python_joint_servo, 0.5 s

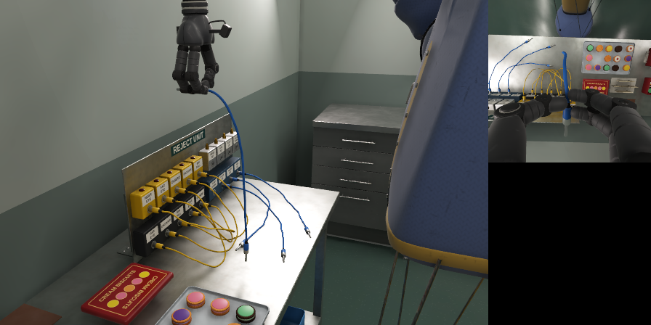R joints 140 22 -122 117 -59 36 94, 635 -43 509, -1 0 -100, 3 100 0, 2, tips 0 -15 159, 15 6 160, -15 12 160. Torso joints 860. Base. Camera 148 821 689, 37 -86 -35, -92 -39 -2
arm.servo_j([2.436, 0.376, -2.129, 2.046, -1.037, 0.622, 1.639])
arm.gripper.move(0.002)
arm.move_thumb(0.000, -0.015, 0.159)
arm.move_index(0.015, 0.006, 0.160)
arm.move_middle(-0.015, 0.012, 0.160)
torso.move(0.860)
base.move(0.000, 0.000, 0.000)

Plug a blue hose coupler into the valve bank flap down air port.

arm.servo_j([2.434, 0.375, -2.131, 2.040, -1.037, 0.624, 1.634])
arm.gripper.move(0.000)
arm.move_thumb(0.000, -0.009, 0.155)
arm.move_index(0.015, -0.001, 0.156)
arm.move_middle(-0.015, 0.006, 0.157)
